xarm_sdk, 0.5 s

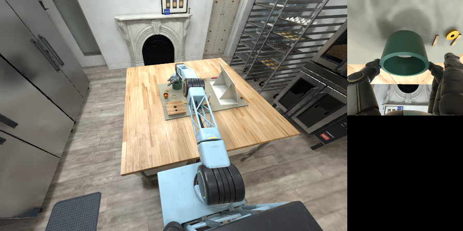R 1135 -111 1002, 48 -5 -87, 11 99 0, 113, tips 0 -71 176, 30 105 172, 0 65 179, -30 100 175. Base. Camera 15 186 1794, 62 -14 -77, -22 -98 0
arm.set_servo_cartesian([1135.1, -110.6, 1001.7, 179.7, 29.1, 173.4])
arm.set_gripper_position(632)
arm.move_thumb(0.0, -71.2, 176.3)
arm.move_index(30.3, 105.4, 171.8)
arm.move_middle(0.0, 65.3, 178.6)
arm.move_ring(-30.3, 99.8, 175.2)
base.move(0.0, 0.0, 0.0)

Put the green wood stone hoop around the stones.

arm.set_servo_cartesian([1096.8, -131.8, 1107.8, 179.7, 29.0, 173.4])
arm.set_gripper_position(548)
arm.move_thumb(0.0, -37.7, 176.0)
arm.move_index(30.3, 99.5, 174.1)
arm.move_middle(0.0, 16.3, 171.9)
arm.move_ring(-30.3, 107.4, 169.7)
base.move(0.2, 0.0, 0.0)
